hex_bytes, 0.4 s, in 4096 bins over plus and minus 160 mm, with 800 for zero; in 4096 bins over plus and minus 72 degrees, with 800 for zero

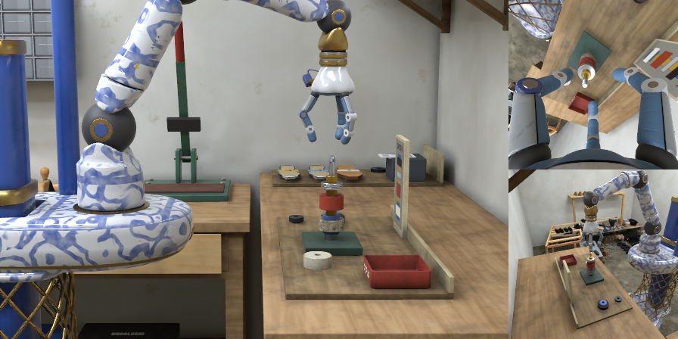R 168 202 1676, 0 100 1, 100 0 5, 67, tips 0 -42 147, 36 20 146, -36 21 146. Base. Camera 457, 0 16 99, 100 0 0

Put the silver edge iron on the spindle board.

6D57D286B80080080086A800800800800800800800800800800800800
